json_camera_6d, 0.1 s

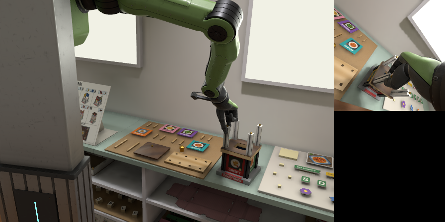R 235 70 1188, 15 96 23, 56 -27 78, 5, tips 15 32 124, 15 61 126, 6 44 68, -10 41 60. Base. Camera 685, 1 -94 -35
{"arm": {"position": [0.235, 0.070, 1.188], "rotation": [-0.815, -0.009, 0.579, 0.559, -0.273, 0.783], "gripper": 0.005, "thumb": [0.015, 0.032, 0.124], "index": [0.015, 0.061, 0.126], "middle": [0.006, 0.044, 0.068], "ring": [-0.010, 0.041, 0.060]}, "base": [0.000, 0.000, 0.000]}

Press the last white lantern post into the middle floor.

{"arm": {"position": [0.234, 0.073, 1.190], "rotation": [-0.798, -0.018, 0.602, 0.581, -0.288, 0.761], "gripper": 0.000, "thumb": [0.016, 0.039, 0.122], "index": [0.016, 0.054, 0.124], "middle": [0.006, 0.044, 0.068], "ring": [-0.010, 0.041, 0.060]}, "base": [0.000, 0.000, 0.000]}
